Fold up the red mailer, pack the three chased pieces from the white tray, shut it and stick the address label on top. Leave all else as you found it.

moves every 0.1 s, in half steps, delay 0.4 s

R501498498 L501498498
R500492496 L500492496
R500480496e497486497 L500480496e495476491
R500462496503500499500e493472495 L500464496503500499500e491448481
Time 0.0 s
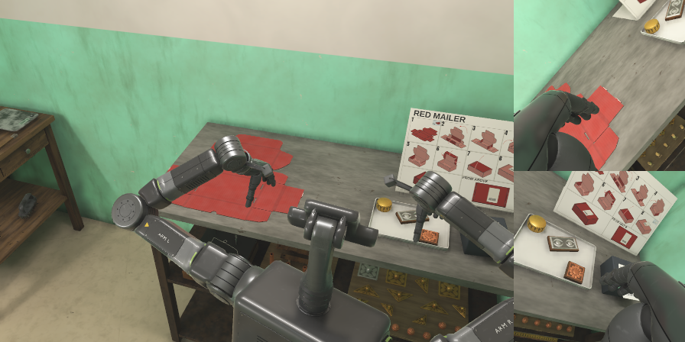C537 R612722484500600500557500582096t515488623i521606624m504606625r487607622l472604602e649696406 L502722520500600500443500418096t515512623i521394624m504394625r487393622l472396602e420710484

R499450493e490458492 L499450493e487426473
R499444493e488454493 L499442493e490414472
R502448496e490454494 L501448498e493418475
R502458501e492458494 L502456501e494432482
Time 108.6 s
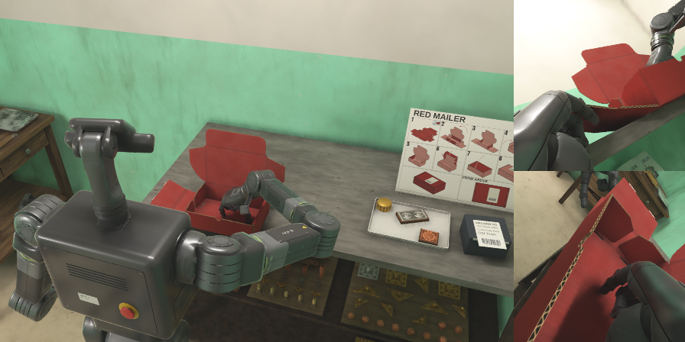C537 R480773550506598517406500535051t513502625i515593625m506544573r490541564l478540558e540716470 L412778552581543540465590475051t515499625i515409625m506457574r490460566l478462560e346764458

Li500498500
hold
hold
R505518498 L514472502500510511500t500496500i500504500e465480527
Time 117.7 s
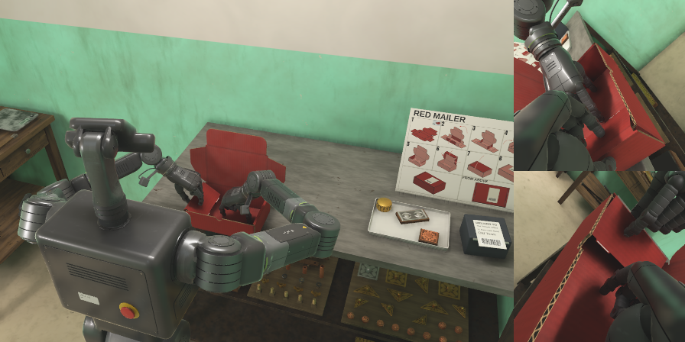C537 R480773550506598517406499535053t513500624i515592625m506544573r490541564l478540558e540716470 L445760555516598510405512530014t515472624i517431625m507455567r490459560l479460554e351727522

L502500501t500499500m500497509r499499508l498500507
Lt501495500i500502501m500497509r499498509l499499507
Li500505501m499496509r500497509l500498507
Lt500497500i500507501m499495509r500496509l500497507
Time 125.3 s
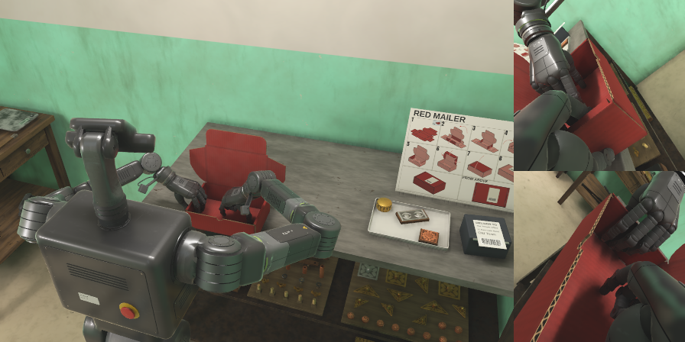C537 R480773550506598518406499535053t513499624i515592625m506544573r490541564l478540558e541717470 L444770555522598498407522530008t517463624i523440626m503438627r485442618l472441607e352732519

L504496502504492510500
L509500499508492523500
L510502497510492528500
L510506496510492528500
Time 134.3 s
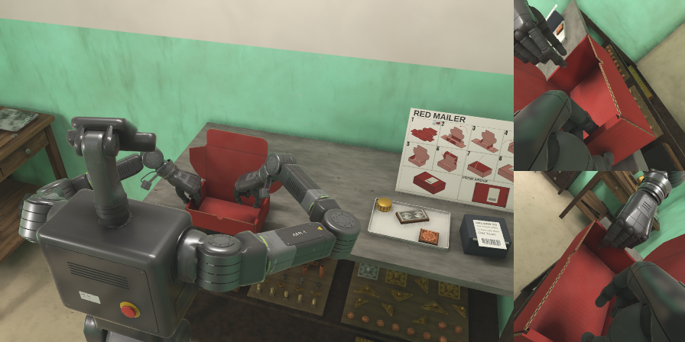C537 R492752541500599516405495531020t515522624i515572625m507544575r491540566l479539560e550708461 L445763554510599512404507526001t515466624i516445625m506454563r490458556l478459551e350727522

R500514500500500500500
hold
hold
hold
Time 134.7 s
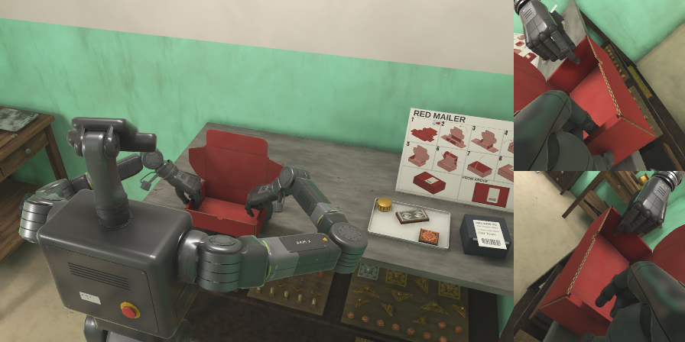C537 R501762536498599515405493531020t515522624i515572625m507544575r491540566l479539560e553711453 L444763554510599512404507526001t515466624i516445624m506454563r490457556l478459551e349727522

R499498497
R497498497 L499498497
R496496494 L498498495
hold
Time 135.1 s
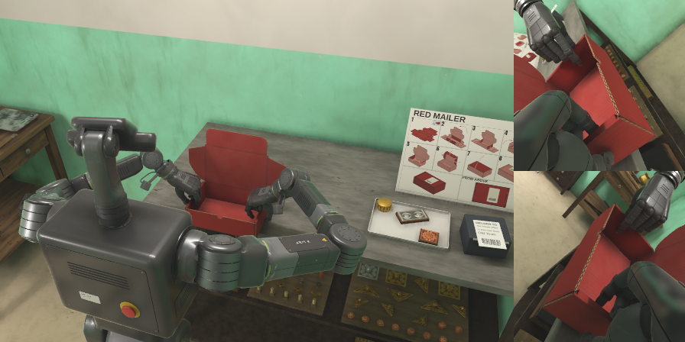C537 R501762537498599515405493531020t515522624i515572625m507544575r491540566l479539560e553712453 L444763554510599512404507526000t515465624i516445624m506454562r490457556l478459551e350727522

hold
hold
R500500500t500505500i500495500 Lt501487495i502512495m500501501
L501498498t501485495i502514495
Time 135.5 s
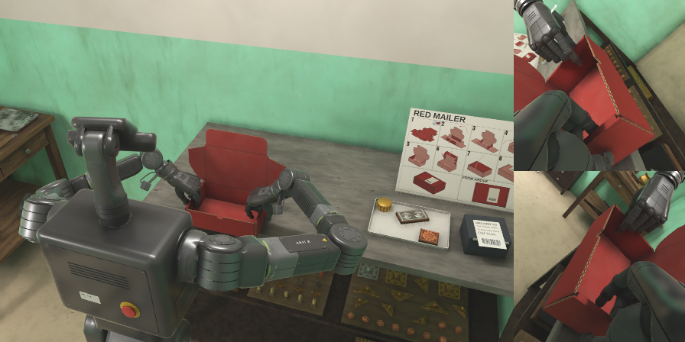C537 R500762536498599515405493531020t515522624i515572625m507544575r491540566l479539560e553712453 L444763553510599512404507526000t515465624i516445624m506454562r490457556l478459551e349727522

R500500500500498500500t500505500i500495500 L501498498500498500500t501484494i502515494
R500500500t500504500i500495500 Lt501485495i503515494
Rt500504500i500495500
Rt500504500i501495500
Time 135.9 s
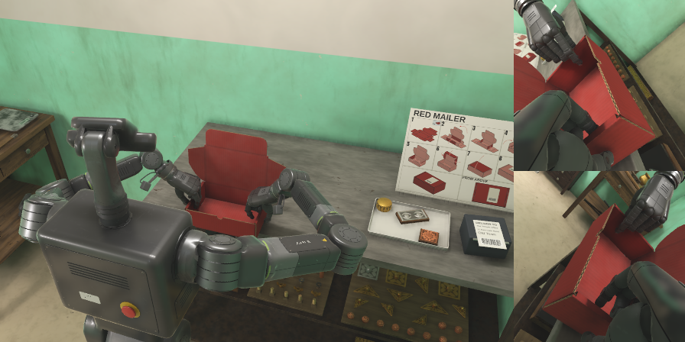C537 R500762536498599515405493531017t515524624i515570625m507544575r491540566l479539560e553712453 L444763553510599512404507526000t515465624i516445624m506455563r490457556l478459551e349727522

Rt500504500i501495500
R504498500t500504500i501495500 L503496497
R525498502t500504500i500495500 L525496502
R546498504t500504500i500495500 L547498506500502500500
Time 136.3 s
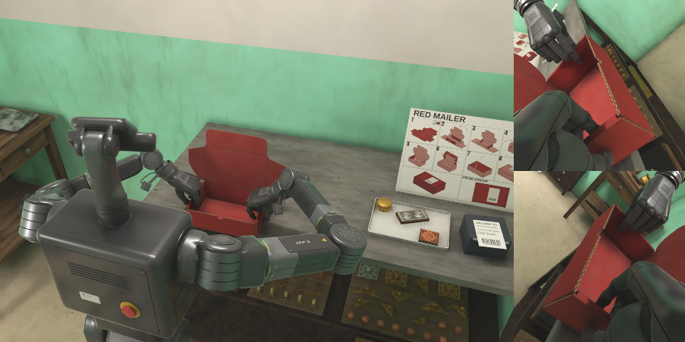C537 R500763537498599515405493530009t515530624i515563626m507544575r491540566l479539560e553713453 L444763553510599512404507525000t515465624i517445625m506455563r490457556l478459551e349727522

R556498506500502500500t499505500i500495500 L558498511
R560498507t499500500e506490496 L560498512
R558498507500502500500t500507498i501493498m500500499l500500499 L559496509
R555498508t501513495i502487494m500500497r499500497l501500498 L557498508500502500500
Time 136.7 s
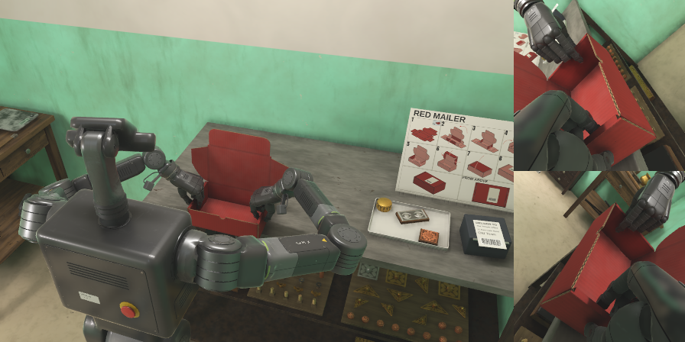C537 R504762537498599515405493530002t515534625i516558626m507544575r491540566l479539560e553712453 L448763554510599512404507526000t515465624i518446625m506455563r490457556l478459551e351727522

R555498508t502519493i503483492l501500497 L556496510
R555496508500502500500m500500497 L556498510503502499500
R555496508i503483493m500500497r500500497l501500497 L556496510503502499500
R555498508m500500497 L557498508
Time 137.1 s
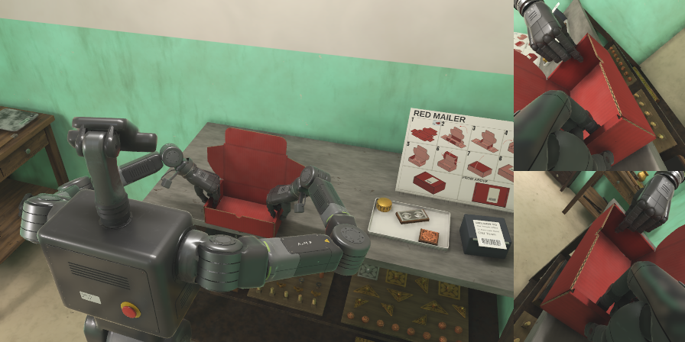C537 R517763539498599515405493532000t515535625i516556626m507544574r491540566l479539559e554711451 L461763556510599511404507526000t515465624i518446625m506455563r490457556l478459551e364727526

R555498508501502498500m500500497r500500497l500500498 L557498508t502484495m500499499
R555496508m500500497r500501497l500500498 L556496510501502498500
R555496508 L556496510
R555498508500502500500m500500497r500501497l500501498 L556496510
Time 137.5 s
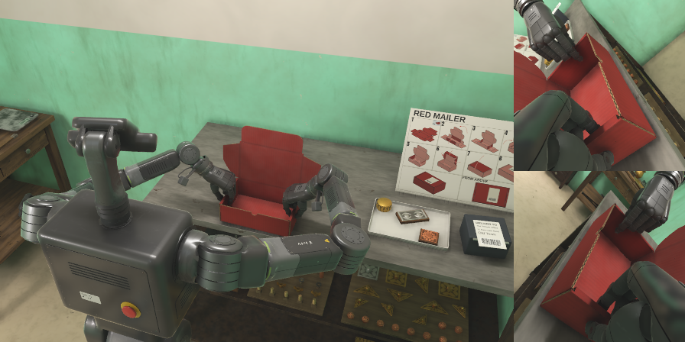C537 R530763541497599515406493532000t515536624i516555625m507544570r490540562l479539556e554711452 L474763559510599511404507528000t515465624i518446625m506455563r490457556l478459551e377726527

R553498507e489488528 L555498508502502501500
R549496507t502517494m500500497r500501498 L551496508
R531496504l500501499 L531496504
hold
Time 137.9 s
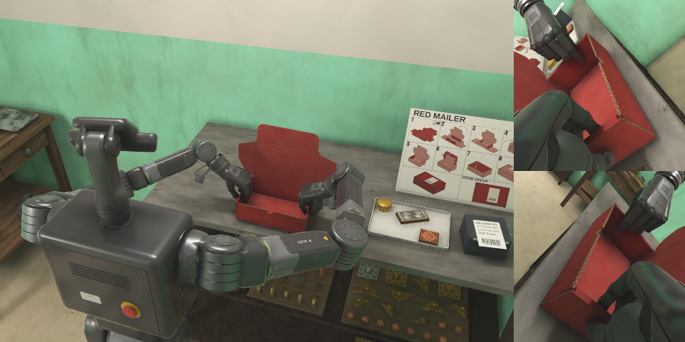C537 R543763542498599515406493533000t515536624i516555625m507544567r490541559l479539554e553710455 L487763561511599511404507529000t516465624i518446625m506454562r490457556l478459551e391723527

Rm500501498r500501499l500501499
L496498498
hold
hold
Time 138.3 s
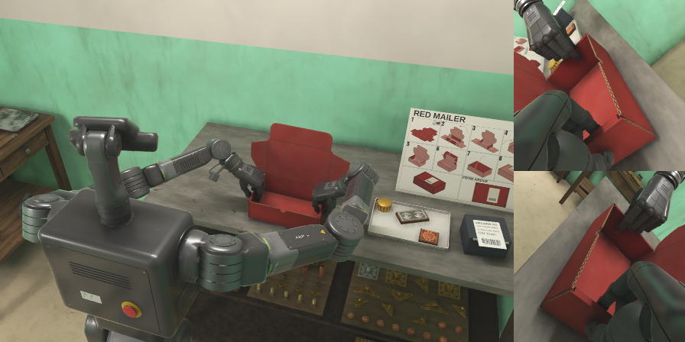C537 R552763544497599515406492534000t515536624i516555625m507544564r490542557l478540552e551708460 L497763563510599511405506530000t516465624i518446625m506454562r490457556l478459551e404718525

Rt501513496i502487496 Lt502488496i501511496
Rt501504499i501496499 Lt500496499i500504499
Rt500499500i500501500 Lt500501500i500499500
Rt500499500 Lt500501500i500499500
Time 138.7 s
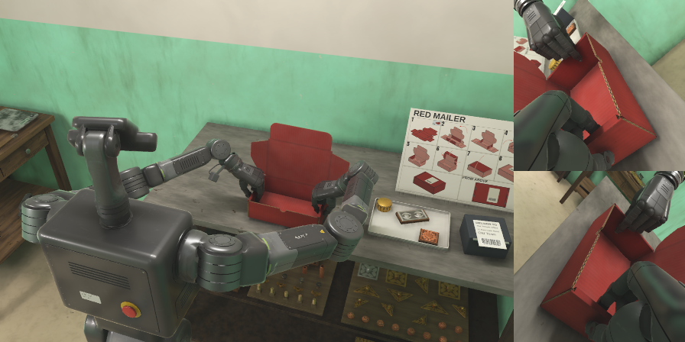C537 R552763544498599515406493534000t515536624i516555625m507545562r490543556l478541551e551708460 L496763563510599512405506530000t516465624i518446625m506454562r490457556l478459551e404719525

Rt500499500i500502500 Lt500502500i500498500
Rt500498500i500502500 Lt500502500i500498500
Rt500495499i499507499m500500502r500499502l500499501 Lt500505500i499494500m500500502r500501501l500501501
Rt500489499i499512499m500500504r500497503l501498503 Lt500510500i499488500m500502506r500500503l500501504
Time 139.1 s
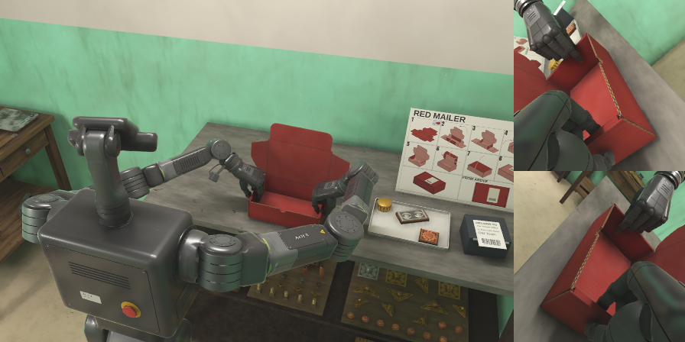C537 R552763544498599515406493534001t515534625i516556626m507545562r490543556l478541551e551708460 L496763563510599512405506530002t516467625i518444625m506454562r490457556l478459551e404719525

Rt500486500i499515500m500497506r500498506l501499505 Lt500514500i498483501m500502507r500502506l500501503
Rt500490500m500500505r500499504l501499504 Lt500517499i499481500m500502508r500501503l501501506
Rm499500506r500500503 Lt500512500i499486500m500500506r500503504l501501504
Rm499500506r500500502l500500502 Lr500502504l501501504
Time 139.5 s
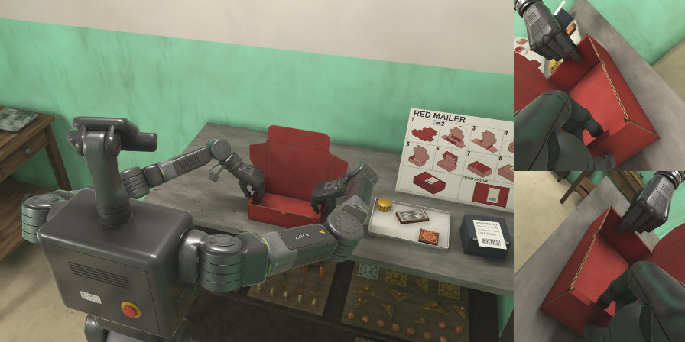C537 R552763544498599515406493534007t515531624i516561625m507545563r490542557l478541552e551708460 L496763563510599512405506530008t515470625i517440625m506455563r490457557l478459552e404719525

Rr500500502l500500502 Li499497500m500500502
Rm500500502r500500502 Lm500500501
Rm500500501r500500502l500500502 Lr500499502
Rr500500502
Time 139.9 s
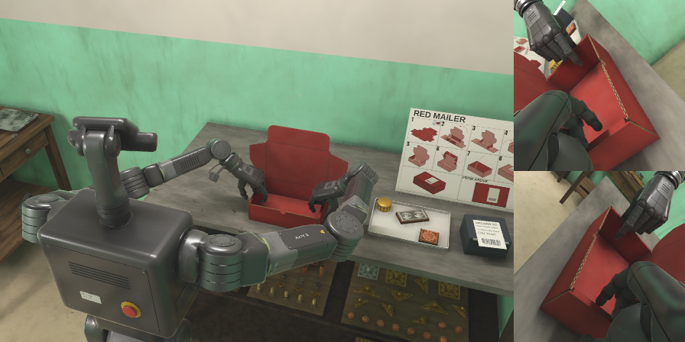C537 R552763544498599515406493534024t515520624i515574625m506544570r490540562l479539556e551708460 L496763563510599512405506530034t515487624i516420625m506457573r490460562l479461558e404719525

R497490497m500500501 L495490496
R501452492 L490456483
R506416481496502498500r500500501 L481422466e461482521
R518420451490502498500 L460416455498498499500
R528448421486502498500 L439432453496496498500
R536470407481502499500 L418458468494494498500
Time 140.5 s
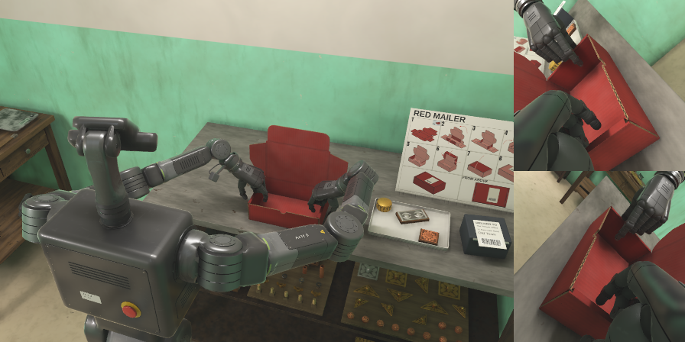C537 R552762544498599515406493534024t515519624i515574625m506543574r490540565l478539559e551708460 L496762562510599512405506530036t515489625i515418625m506457574r490460566l479461559e404719526

R535480409481502499500e525480445 L401476487492492499500
R521490444487502499500 L392488499490492498500
L389492502490492498500
R496498498 L388494504490490498500
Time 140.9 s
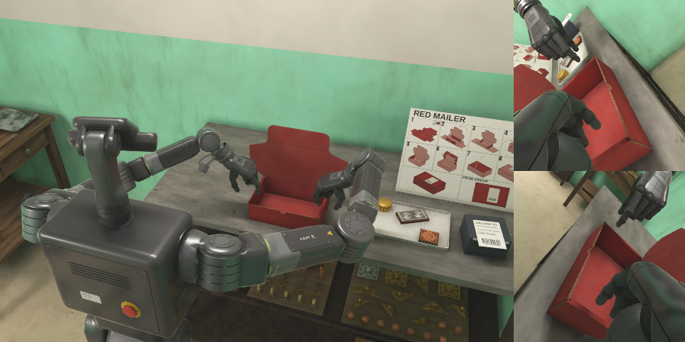C537 R556748534499600509407496536024t515519624i515574625m506543574r490540566l478539559e557702451 L489747554511599511404507528036t515489625i515418625m506457574r490460566l479461559e391717530

L391492503490490498500
L392490501492490499500
L392490501492490499500e406492472
L392492501490490498500
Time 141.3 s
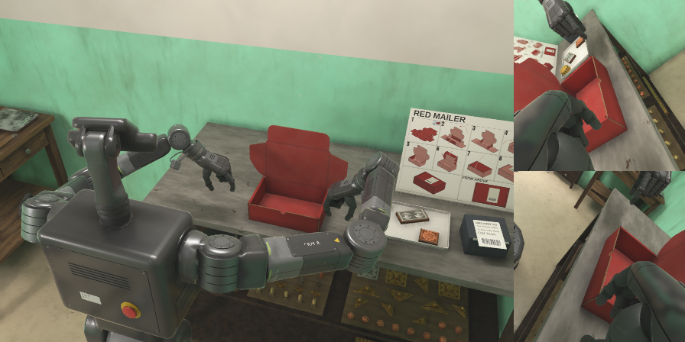C537 R561746521500600500407500537024t515519624i515574625m506543574r490540566l478539559e560699443 L467743553512599507403510522036t515489625i515418625m506457574r490460566l479461559e369720530

L393492502491492496500
L391492503493492497500
L391492503492490499500
L392490501492490499500
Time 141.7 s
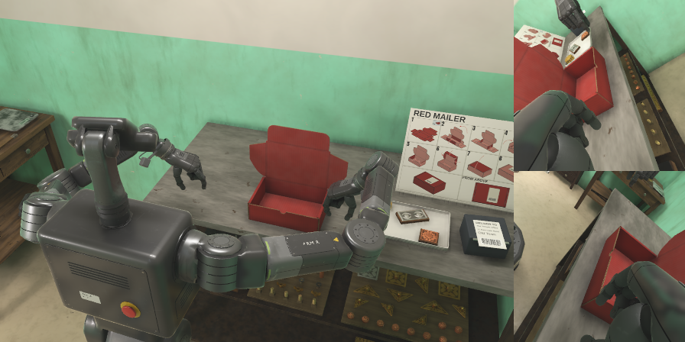C537 R561746521500600500407500537024t515519624i515574625m506543574r490540566l478539559e560699443 L444742553513599502402513513036t515489625i515418625m506457574r490460566l479461559e348720525

L392490499492490499500
L394492500492492499500
L402492501492492499500
L437494500
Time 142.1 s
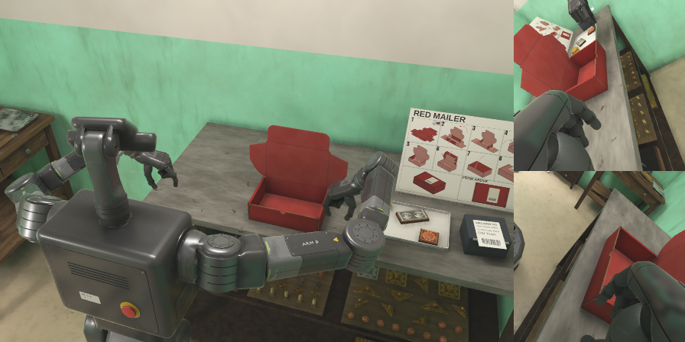C537 R561746521500600500407500537024t515519624i515574625m506543574r490540566l478539559e560699443 L420740554516599497401516505036t515489625i515418625m506457574r490460566l479461559e330717515

L478498500498498499500
hold
L503498499
hold
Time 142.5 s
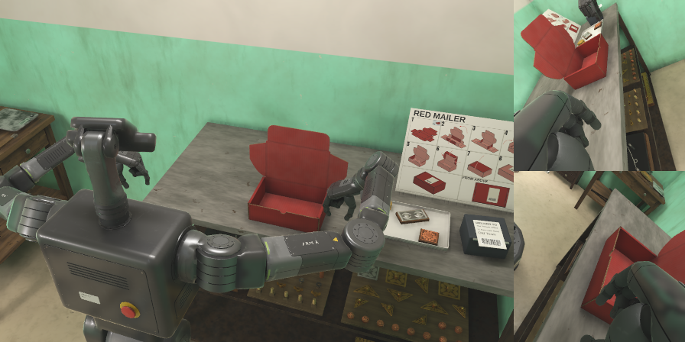C537 R561746521500600500407500537024t515519624i515574625m506543574r490540566l478539559e560699443 L398738554517598493402517498036t515489625i515418625m506457574r490460566l479461559e315711504

hold
Rt500499501i500502501
Rt500493502i501509502m500501511
Rt500482501i503517501m499512532
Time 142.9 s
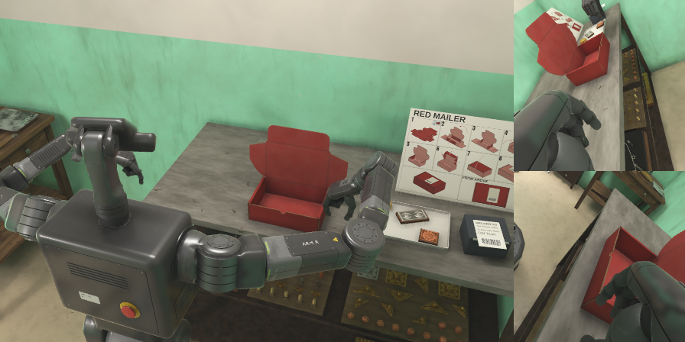C537 R561746521500600500407500537024t515519624i515574625m506543574r490540566l478539559e560699443 L395738554518598492402518497036t515489625i515418625m506457574r490460566l479461559e314710503

Rt500474499i505522499m499542547
Rt500476497i506522497m500555539
Ri506515498m501549519
Rm501528502
Rm501512499
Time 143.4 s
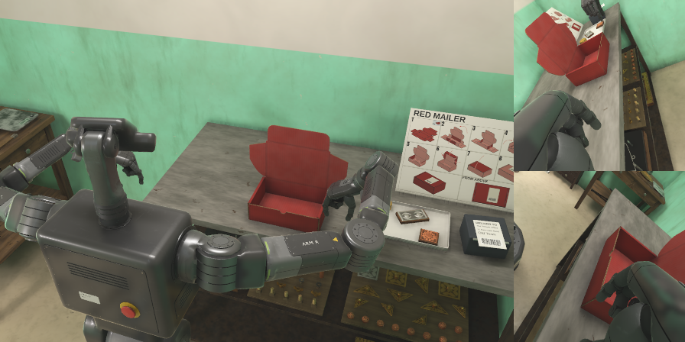C537 R561746521500600500407500537037t515512626i516583627m506544587r490540566l478539559e560699443 L395738554518598492402517497036t515489625i515418625m506457574r490460566l479461559e314710503

hold
B501498500
B503491500
B506481500
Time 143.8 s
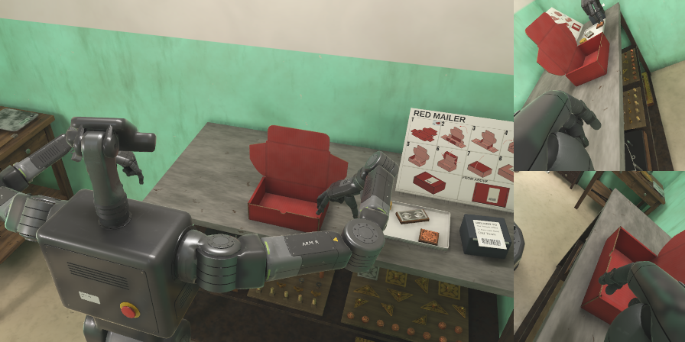C537 R561746521500600500407500537096t515489623i523605624m506602626r490540566l478539559e560699443 L395738554518598492402518497036t515489625i515418625m506457574r490460566l479461559e314710503

B510470500
B514460499
B517451499
B519446499
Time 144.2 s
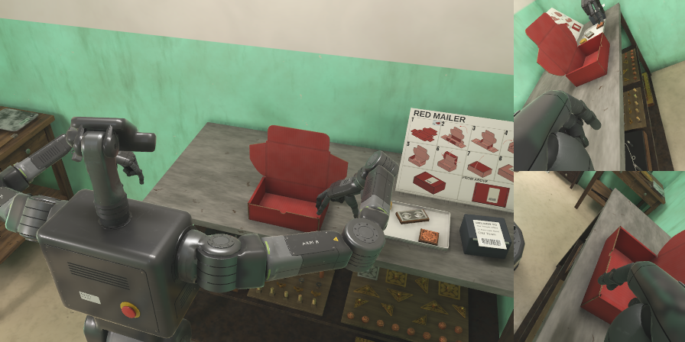C537 R561745521500600500407500537096t515488623i524605625m506606625r490540566l478539559e562699443 L396738554518598492402518497036t515489625i515418625m506457574r490460566l479461559e316710503

B520442499
B521439499
B521438499
B520440499
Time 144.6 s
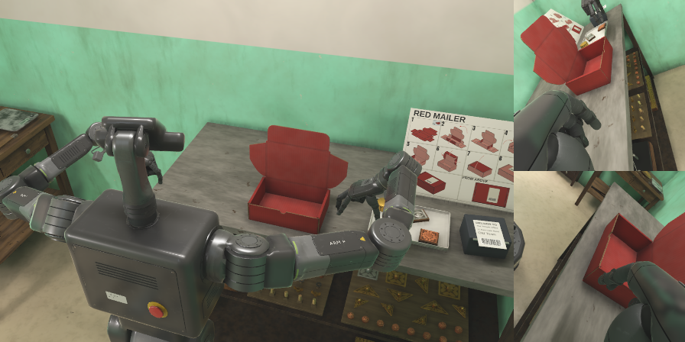C537 R580745521500600500407500537096t515488623i524605625m506606625r490540566l478539559e579700443 L414738554518598492402518497036t515489625i515418625m506457574r490460566l479461559e333710504

B519443499
B518448499
B515456499
B512465500
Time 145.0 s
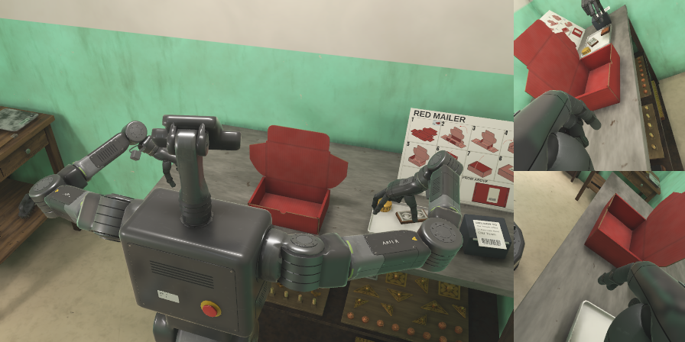C537 R608745521500600500407500537096t515488623i524605625m506606625r490540566l478539559e607699443 L442738555518598492402518497036t515489625i515418625m506457574r490460566l479461559e361710504

B509474500
B505484500
hold
hold
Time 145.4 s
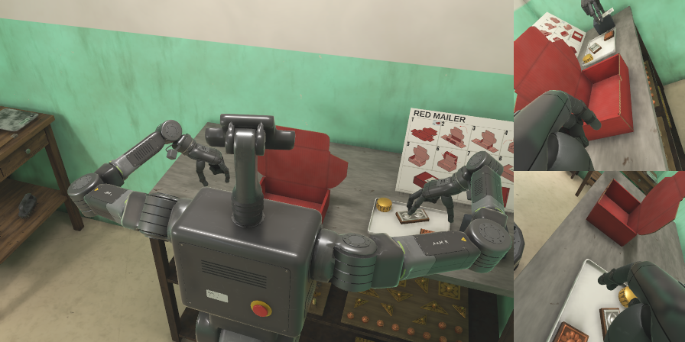C537 R633746520500600500407500538096t515488623i524605625m506606625r490540566l478539559e631699443 L468738555517598492402517497036t515489625i515418625m506457574r490460566l479461559e385710504

hold
hold
hold
hold
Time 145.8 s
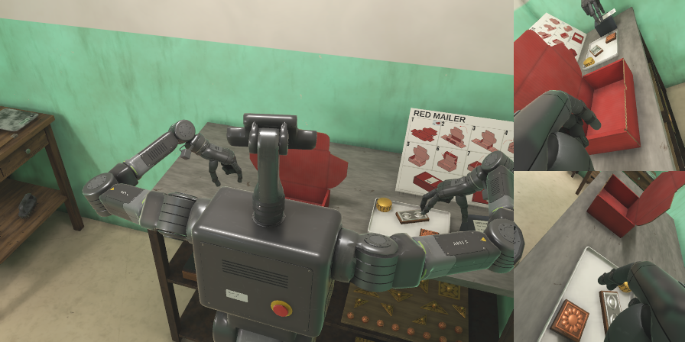C537 R641746520500600500407500538096t515488623i524605625m506606625r490540566l478539559e639699443 L476738555517598492402517497036t515489625i515418625m506457574r490460566l479461559e393710504

hold
hold
hold
hold
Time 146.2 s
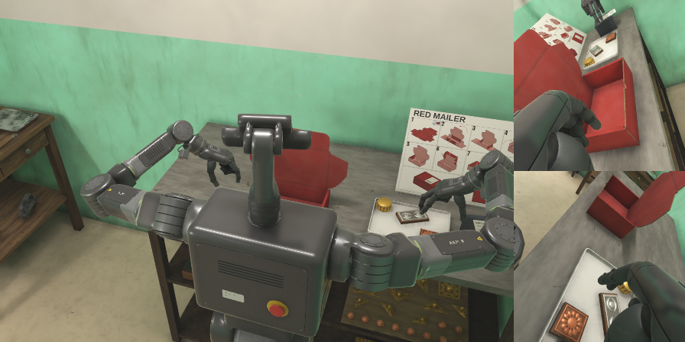C537 R640745520500600500407500538096t515488623i524605625m506606625r490540566l478539559e639699443 L475738555518598492402518497036t515489625i515418625m506457574r490460566l479461559e393710504

R485520509500496500500t500509502i500496501m500497500
R473546517500494500500t500515502i500491501m500491500
R475562513t500516501i500489500m500488500
R486560507500498500500t500505500m500488500
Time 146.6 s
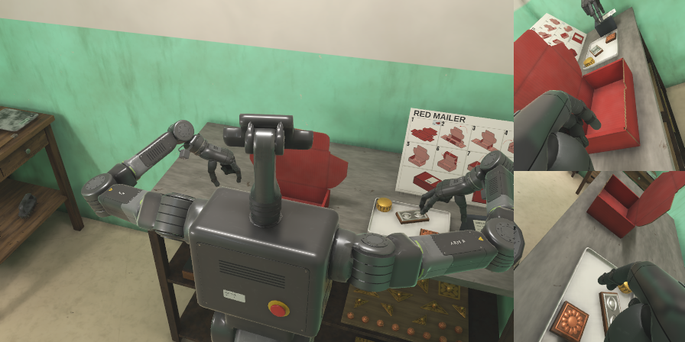C537 R640746520500600500407500538096t515488623i524605625m506606625r490540566l478539559e639699443 L475738555518598492402518497036t515489625i515418625m506457574r490460566l479461559e393710504

R495538502t500504500i500494499m500495500
Rm500495500
Rt500505500i500499500m500499500
Rt500509500i500498500m500497500r500500498l501500499
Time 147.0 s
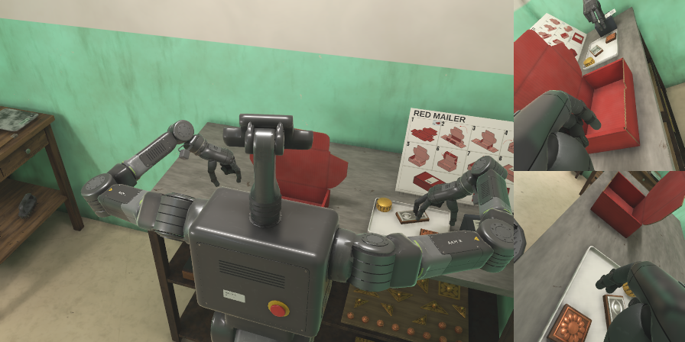C537 R636754523500600500406500535080t515501625i524595626m506598625r490540566l478539559e637703446 L475738555518598492402518497036t515489625i515418625m506457574r490460566l479461559e393710504

Rt500501500i500499500m500499500r499500500l501500500
Rt500498500m500498500
R501500498r500500501l500500501
R501512498t500497500
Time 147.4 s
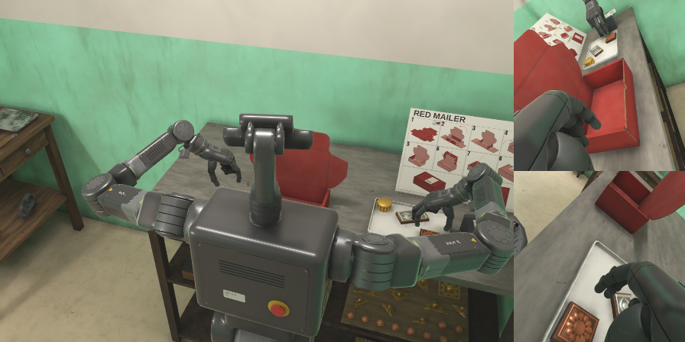C537 R635759524500600500406500535070t515505625i524589625m506591625r490540566l478539559e636705447 L475738555518598492402517497036t515489625i515418625m506457574r490460566l479461559e393710504

R499524497
R500528496
R502528496
R501522498
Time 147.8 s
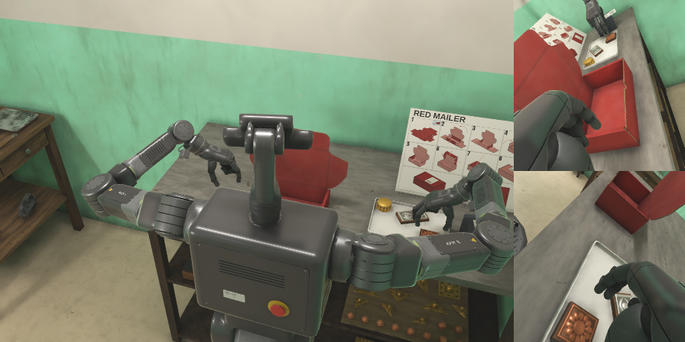C537 R636759524500600500406500535068t515506625i524588625m506589625r490540566l479539559e636705447 L475738555518598492402518497036t515489625i515418625m506457574r490460566l479461559e393710504

R499516497
R499512497503500499500
R498512499
R501512498
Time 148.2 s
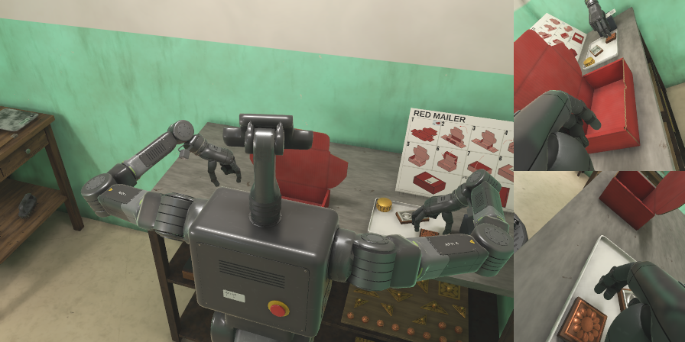C537 R636765523500600500406500535069t515505625i524588625m506589625r490540566l479539560e636708447 L475738555518598492402518497036t515489625i515418625m506457574r490460566l479461559e393710504

R499514497
R498514499
R500512500
R501506498
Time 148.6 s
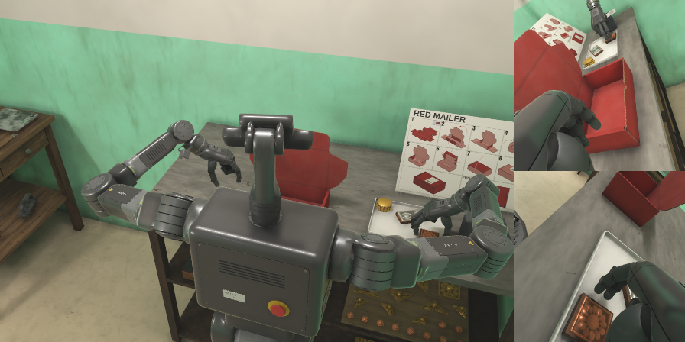C537 R636769523500600501406500535069t515505625i524588625m506589625r490540566l479539560e635709447 L475738555518598492402518497036t515489625i515418625m506457574r490460566l479461559e393710504

hold
hold
hold
Rt500505500i500494500m500494500
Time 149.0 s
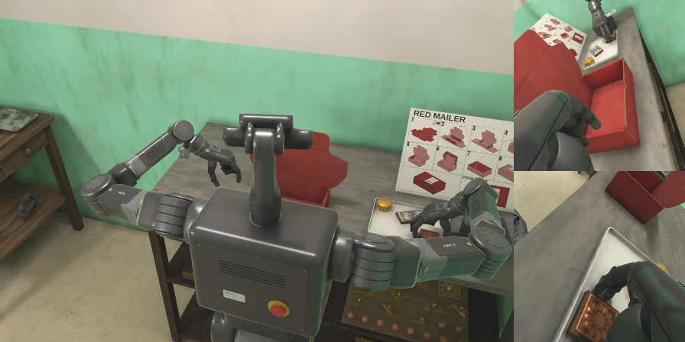C537 R636772523500600501406500535069t515505625i524588625m506589625r490540566l479539560e634711448 L475738555518598492402518497036t515489625i515418625m506457574r490460566l479461559e393710504

Rt500510500i500489500m500489500
Rt500511500i500488500m500488500
Rt500511500i500495500m500489500
Rt501503500i500498500m500499500
Rt501513499i499494500m500495499r500500498l500500498
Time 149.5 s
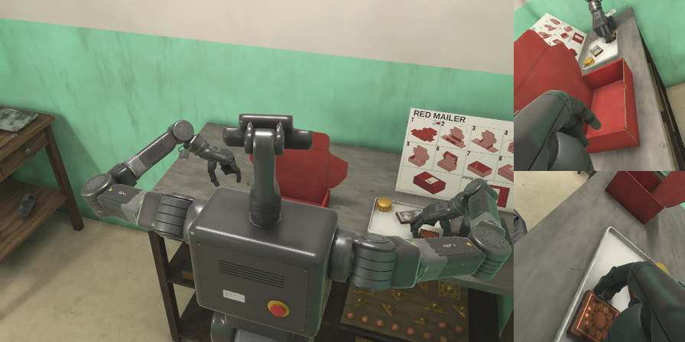C537 R636772523500600501406500535064t515507625i524585625m506587625r490540566l479539560e634711447 L475738555518598492402518497036t515489625i515418625m506457574r490460566l479461559e393710504

Rt502523496i499489498m500491497r500500497
Rt502527495i499487498m500489497l501500497
Rt502527495i499485498m500486497r500500497
Rt501527495i499485498r500500497l501501497
Rr500500497
Rr500500497l500500498
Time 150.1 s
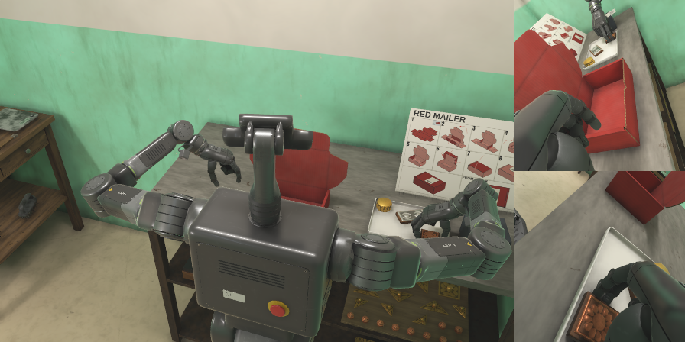C537 R636772523500600501406500535053t515512625i523580626m506580625r490540565l479539558e635711447 L475738555518598492402518497036t515489625i515418625m506457574r490460566l479461559e393710504

R501496498r500500497l500500498
R501488498
R500470500r500501498l500501498e507480499
R498446499
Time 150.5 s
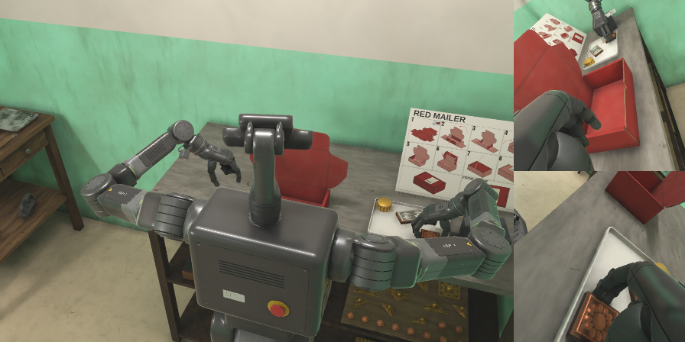C537 R636772523500600501406500535052t515512624i524579625m507579625r490540561l479540555e634711447 L475738555518598492402518497036t515489625i515418625m506457574r490460566l479461559e393710504

R498446499
R499470497t502527495r499501499l500501499
hold
hold
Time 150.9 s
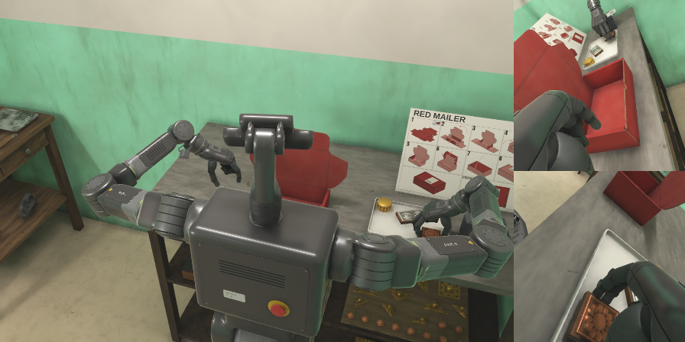C537 R636768523500600501406500535052t515512624i524579625m507580625r491540558l479540552e635709447 L475738555518598492402517497036t515489625i515418625m506457574r490460566l479461559e393710504

Rr500501499
hold
R496492498
R479464504
R456436508
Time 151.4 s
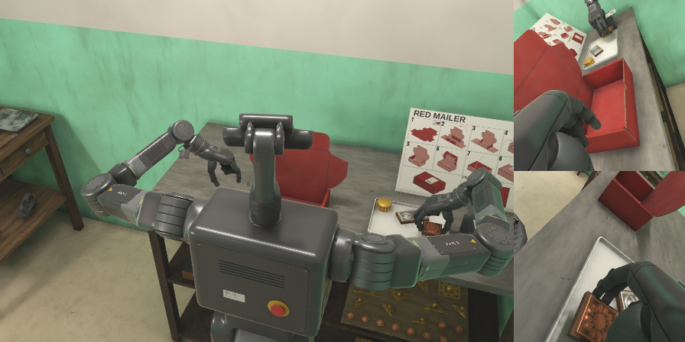C537 R636763523500600501406500535052t515512624i524579625m507580625r490541557l478542551e636706446 L475738555518598492402518497036t515489625i515418625m506457574r490460566l479461559e393710504

R427446513
R405470519
R396488522e496500516
R396490522
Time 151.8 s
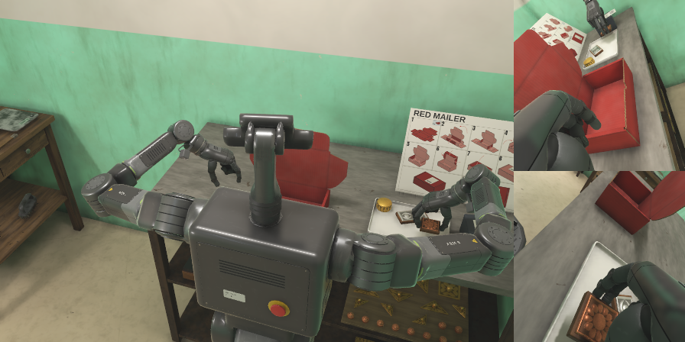C537 R634760524500600501406500535052t515512624i524579625m507579625r490542556l478542551e637705446 L475738555518598492402517497036t515489625i515418625m506457574r490460566l479461559e393710504

R396488522
R396488522
R396490522
R396490522e480498544
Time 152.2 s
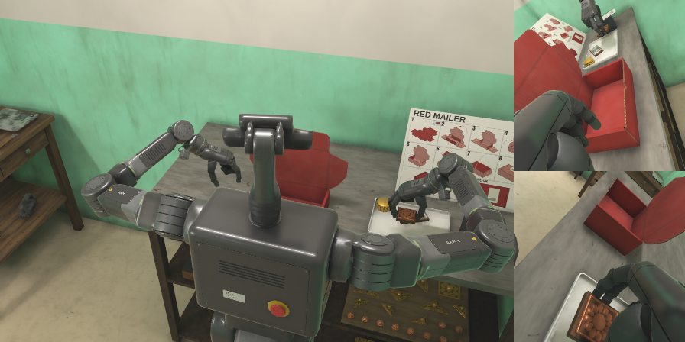C537 R613752529501600500406501535052t515512624i524579625m507579625r490542556l478542551e637704446 L475738555518598492402518497036t515489625i515418625m506457574r490460566l479461559e393710504

R398488521
R397488520
R397492520
R397494520
